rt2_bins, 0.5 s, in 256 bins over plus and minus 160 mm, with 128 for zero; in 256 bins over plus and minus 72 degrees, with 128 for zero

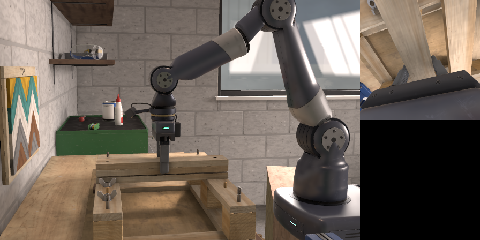R 504 -4 152, 0 0 -100, 1 -100 0, 58. Base. Camera 634 1034 403, -16 -98 -13, -99 17 1

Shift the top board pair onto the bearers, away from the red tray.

0 127 186 135 128 128 128 150 128 128 128
